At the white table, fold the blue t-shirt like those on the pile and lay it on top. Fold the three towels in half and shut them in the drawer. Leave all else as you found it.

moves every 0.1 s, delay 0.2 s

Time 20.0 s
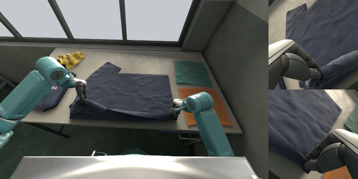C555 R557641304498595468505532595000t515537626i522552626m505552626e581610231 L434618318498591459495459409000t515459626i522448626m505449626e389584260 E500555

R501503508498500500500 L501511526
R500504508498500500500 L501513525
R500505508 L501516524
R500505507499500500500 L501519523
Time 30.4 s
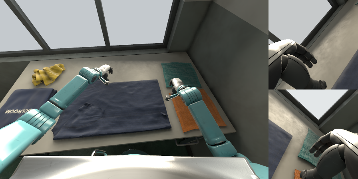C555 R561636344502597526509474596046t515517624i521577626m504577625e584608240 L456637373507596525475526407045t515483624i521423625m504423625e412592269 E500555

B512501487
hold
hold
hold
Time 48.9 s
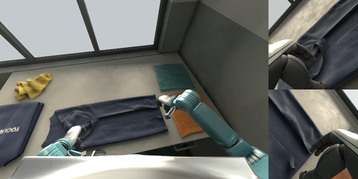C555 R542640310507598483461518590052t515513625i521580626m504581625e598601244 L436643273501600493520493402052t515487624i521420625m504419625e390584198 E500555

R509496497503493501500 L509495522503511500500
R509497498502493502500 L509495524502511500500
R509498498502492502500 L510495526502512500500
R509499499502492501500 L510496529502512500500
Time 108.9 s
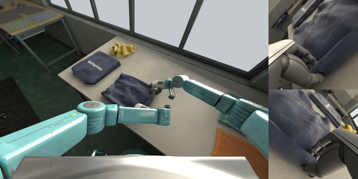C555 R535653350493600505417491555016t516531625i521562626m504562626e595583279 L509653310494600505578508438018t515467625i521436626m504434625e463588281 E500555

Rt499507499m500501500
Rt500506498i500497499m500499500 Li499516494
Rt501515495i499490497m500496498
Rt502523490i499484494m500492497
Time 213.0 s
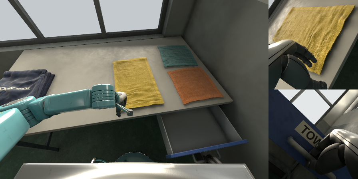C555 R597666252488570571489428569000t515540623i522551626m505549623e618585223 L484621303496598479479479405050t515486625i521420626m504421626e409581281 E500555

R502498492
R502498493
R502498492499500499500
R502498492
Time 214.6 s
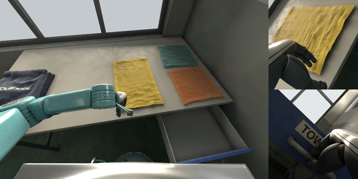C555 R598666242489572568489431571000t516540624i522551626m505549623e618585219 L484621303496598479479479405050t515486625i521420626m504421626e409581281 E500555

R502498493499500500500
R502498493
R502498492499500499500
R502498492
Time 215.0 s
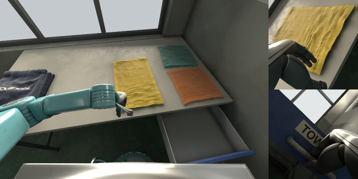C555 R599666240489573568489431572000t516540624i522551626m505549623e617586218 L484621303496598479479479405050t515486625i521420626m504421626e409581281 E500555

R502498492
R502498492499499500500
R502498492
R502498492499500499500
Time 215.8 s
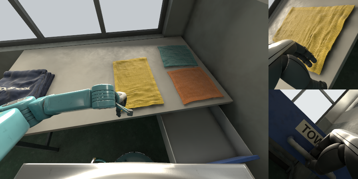C555 R600666234489574566488433573000t516540624i522551626m505548623e617586216 L484621303496598479479479405050t515486625i521420626m504421626e409581281 E500555

R502498492
R502498492
R502498492499500500500
R502498492
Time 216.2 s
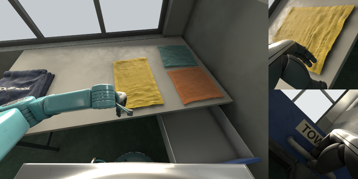C555 R600666232489575565488434574000t516540624i522551626m505548623e617586215 L484621303496598479479479405050t515486625i521420626m504421626e409581281 E500555

R502498492e501497494
R502498493499499499500
R502498492
R502498493
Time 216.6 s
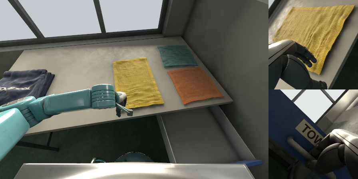C555 R600666230489575565488434574000t516540624i522551626m505548623e616586213 L484621303496598479479479405050t515486625i521420626m504421626e409581281 E500555

R502498492499500500500
R502498492
R502498492499500499500
R502498493
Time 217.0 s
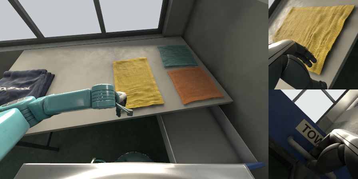C555 R601666227489576564488435575000t516540624i522551626m505548623e616585212 L484621303496598479479479405050t515486625i521420626m504421626e409581281 E500555

R502498493
R502498492499500500500
R502498492
R502498492499500499500
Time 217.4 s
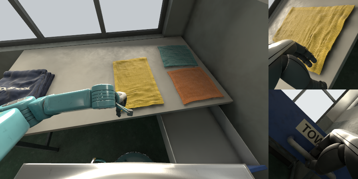C555 R601666225490577563488436576000t516540624i522551626m505548623e616585210 L484621303496598479479479405050t515486625i521420626m504421626e409581281 E500555

R502498493
R502498493e501496493
R502498492499499499500e501496493
R502498492e501497495
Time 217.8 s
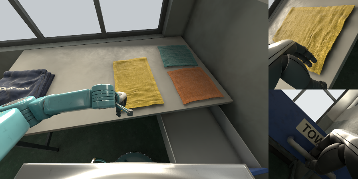C555 R602666222490577563488437576000t516540624i522550626m505548623e615586209 L484621303496598479479479405050t515486625i521420626m504421626e409581281 E500555

R502498492499500500500
R502498492499500500500
R502498492
R502498493499500499500
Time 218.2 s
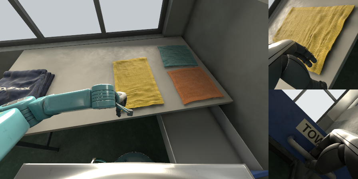C555 R602666220490578562488437577000t516540624i522550626m505548623e615585207 L484621303496598479479479405050t515486625i521420626m504421626e409581281 E500555

hold
hold
hold
Rt501514495i498489496m500498499
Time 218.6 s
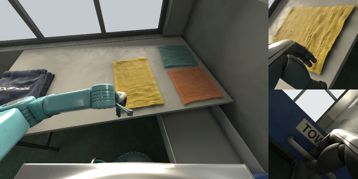C555 R602666217490579561488438578000t516540624i522550626m505548623e614585206 L484621303496598479479479405050t515486625i521420626m504421626e409581281 E500555

Rt500499500i500499500m500499500
Ri500501500m500501500
Rt500499500i501502500m500502500
Rt500499499i500504500m500503499
Ri500502500m500503500
Rt500491499i500511499m500510500
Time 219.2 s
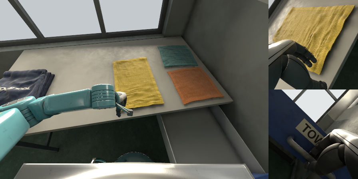C555 R603666217490579561487438578000t516537624i522553626m505551624e615585206 L484621303496598479479479405050t515486625i521420626m504421626e409581281 E500555

Rt500484500i500513499m500515500
Rt500481501i500518500m500519501
Rt500485501i500517500m499519502
Rt500493501m499512502
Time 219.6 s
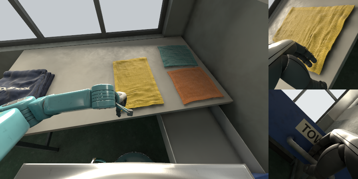C555 R603665217490579561487438578022t515526624i522564625m505562623e615584206 L484621303496598479479479405050t515486625i521420626m504421626e409581281 E500555

R500500500
Rm500507501
Ri499500500m500507501
Rm500508501
Rm500508501
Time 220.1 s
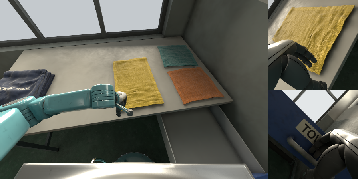C555 R603665217490579561487439578045t515516625i522578625m504574625e615584206 L484621303496598479479479405050t515486625i521420626m504421626e409581281 E500555

Rm500508501
hold
hold
hold
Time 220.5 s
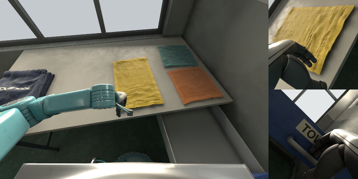C555 R603665217490579561487439578047t515516625i521578625m504577625e615584206 L484621303496598479479479405050t515486625i521420626m504421626e409581281 E500555

R501492493 L500500501
R502483485e506487491 L500500502
R503473482m499500500e513476490 L499499503500499500500
R503465486499500500500m500496500e520470497 L499499504501499500500
R507457497496500500500m500496499 L499500506501499500500
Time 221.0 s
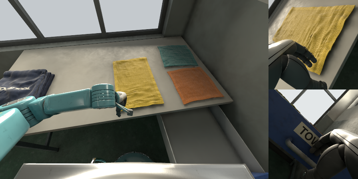C555 R603662214490579561487438578049t515516625i521578625m504582626e616582204 L484621303496598479479479405050t515486625i521420626m504421626e409581281 E500555

R512452507494500500500m500497499 L499499508501498500500
R516453514493499499500 L499499509
R516459516494499499500m500499500 L499499509501498500500
R513471519495499499500 L498499509501498499500
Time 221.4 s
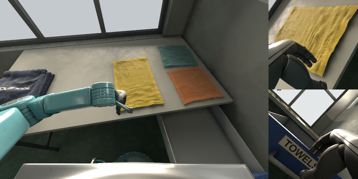C555 R606644211491582556487443581047t515516625i521578625m504579625e627566208 L484620305496598480481480404050t515486625i521420626m504421626e409581282 E500555

R509483521495499500500 L498499509501498499500
R506489527496499500500 L498499510501498500500
R505492533497499500500 L498499511502497500500
R503494539497499499500 L498499512502497500500
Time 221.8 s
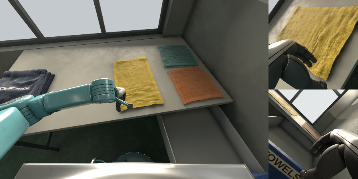C555 R612632219492587548485451586047t515516625i521578625m504578625e634549219 L483620309497598481483481403050t515486625i521420626m504421626e409580282 E500555

R501495544497498499500 L498499513502498500500
R499495549497498500500 L498499513501498500500
R498495552497499500500 L498499513501497500500
R496496553497499499500 L498499513501497500500
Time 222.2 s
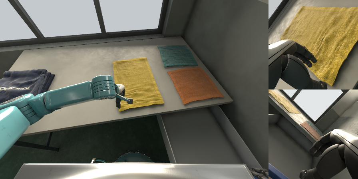C555 R613629235492590543483456588047t515516625i521578625m504578625e636537227 L482620315498599483487483402050t515486625i521420626m504421626e409580283 E500555

R495496554497498499500 L498499513502498500500
R494496554497498500500 L498499512502498500500
R493497553497499500500 L498499512502497499500
R492497549496499499500e498488498 L499500513501497499500
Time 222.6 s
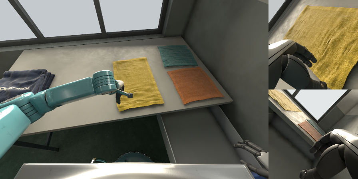C555 R612627258492592539481460590047t515516625i521578625m504578625e635526234 L481619320498599485491485402050t515486625i521420626m504421626e410579284 E500555

R492496546496499499500 L498500513501498500500
R489496544497499499500 L498500512501498500500
R486497541497500499500 L498501511502497500500
R482497540497500499500 L498501512
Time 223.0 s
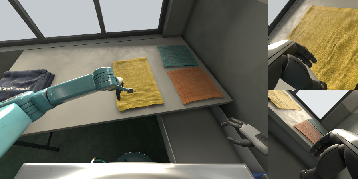C555 R609626279492594533479466592047t515516625i521578625m504578625e634521235 L481619326499599487494487401050t515486625i521420626m504421626e410578284 E500555

R480497539497500499500 L498500512502498500500
R477497538497501499500 L498500511501497500500e502496504
R475497536497501500500 L499501511501497500500
R476497530497500500500 L499502509501498500500
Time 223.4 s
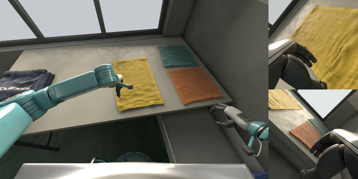C555 R601625297494596529478471593047t515516625i521578625m504578625e635524234 L480620331500599489498489401050t515486625i521420626m504421626e411578285 E500555

R479498525498500499500 L499501508501499500500
R481498522498501499500 L499501507501499500500
R481498523498501499500 L499501507501498500500
R479498524498500499500 L499501508501498500500
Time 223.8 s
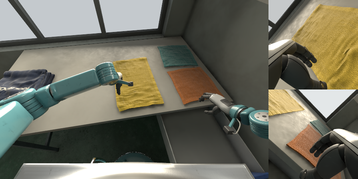C555 R591624310494597525479475594047t515516625i521578625m504578625e636536235 L479620335500600490501490400050t515486625i521420626m504421626e412577286 E500555

R475499525498499500500 L499501509501498500500
R471499529497500500500 L498502510501498500500
R468499532496500499500 L498502511502498500500
R466498533496499499500 L498502512502498500500
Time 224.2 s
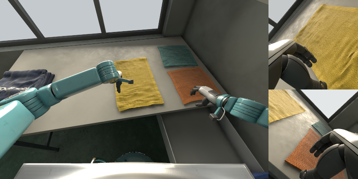C555 R582623320495597522479478595047t515516625i521578625m504578625e633557233 L479621339500600491504491400050t515486625i521420626m504421626e413577287 E500555

R466498534497500499500 L498502512501497500500
R467499534497500499500 L498502512501497500500
R467499533497500499500 L498502513502498500500
R468500533497501499500 L498503513502498500500
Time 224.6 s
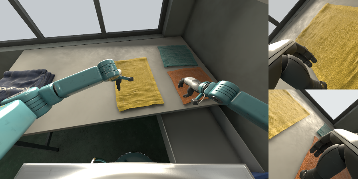C555 R568622334496599516479484596047t515516625i521578625m504578625e622576247 L478622344500600493507493400050t515486625i521420626m504421626e415577288 E500555

R469501533497501499500 L498503513502497500500
R469502532497500499500 L498503514502497500500
R468503531497500499500 L498504514501497500500
R467503531496501499500 L498504514501497500500
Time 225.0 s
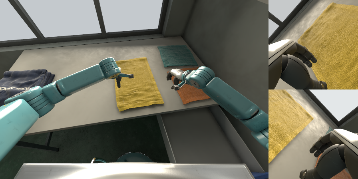C555 R554623348497599511480489597047t515516625i521578625m504578625e607585264 L477623349501600496511496401050t515486625i521420626m504421626e417577288 E500555

R467504531496501499500 L498504515502497500500
R466505531497501499500 L498504515502497501500e506497504
R467505529497501499500 L498504514502497501500e506496505
R473504523498500500500 L498503512
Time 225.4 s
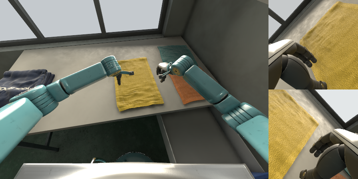C555 R540624361499600504480496598047t515516625i521578625m504578625e590585278 L476624356501600498515498401050t515486625i521420626m504421626e420577290 E500555

R482502516499500500500 L499503508501498500500
R491501508
hold
L499500500
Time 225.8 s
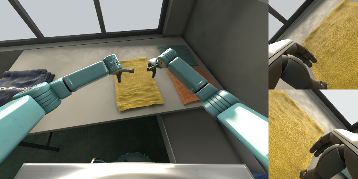C555 R529626371500600500480500598047t515516625i521578625m504578625e576581287 L476626361500600500519500402050t515486625i521420626m504421626e422576291 E500555

hold
hold
hold
R500505500 L500505500
R500510500499500500500 L500509501
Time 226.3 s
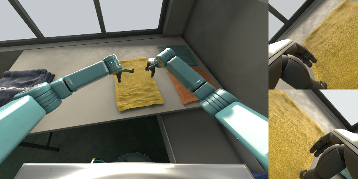C555 R528626372500600501481499598047t515516625i521578625m504578625e575581288 L475626361500600500519500402050t515486625i521420626m504421626e422576291 E500555

R500514500 L500514501
R500515501 L500517502
R500514501 L501515501
R500510501 L501509501
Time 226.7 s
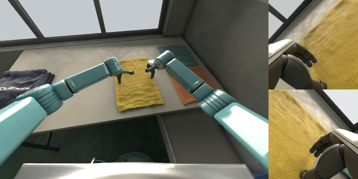C555 R528630372500600500481500598047t515516625i521578625m504578625e574582288 L475630361500600500519500402050t515486625i521420626m504421626e423577291 E500555

R500505500 L500505500
hold
hold
hold
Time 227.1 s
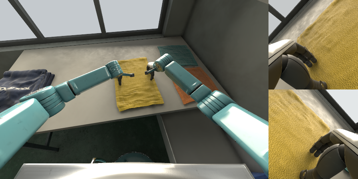C555 R528634372500600500481500598047t515516625i521578625m504578625e572583287 L476634362500600500519500402050t515486625i521420626m504421626e424578290 E500555

R500501500
R500502500 L500502500
R500503500 L500503500
R500504500 L500503500
R500504500 L500503500
R500504500 L500503500
